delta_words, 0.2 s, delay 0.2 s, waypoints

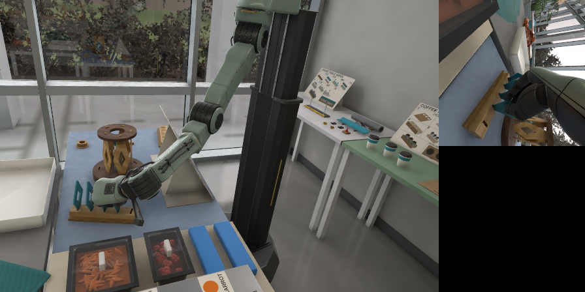R -283 634 794, -5 72 69, -100 -1 -7, 2, tips 20 43 149, 31 64 150, 8 65 150, -13 49 80. Base. Camera 1486, 5 44 90, 99 -11 0

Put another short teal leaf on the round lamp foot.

R up 10 close 2t502520493i498493496m499489495r500500494 B501500500
